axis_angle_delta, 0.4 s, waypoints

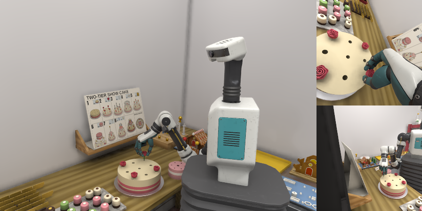R 416 -206 128, 2 1 -100, 90 43 2, 16, tips 15 29 124, 23 56 125, 6 65 126, -10 42 58, -22 41 52. Base. Camera 51 899 691, 25 -94 -25, -96 -27 4

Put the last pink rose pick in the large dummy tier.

position: 0.0 0.0 -1.1; gripper: 0.1; thumb: -0.1 0.5 -0.1; index: 0.0 0.0 0.0; middle: 0.0 -0.5 -0.2; ring: 0.0 0.0 0.0; little: 0.0 0.0 0.0
base: 0.0 0.0 0.0
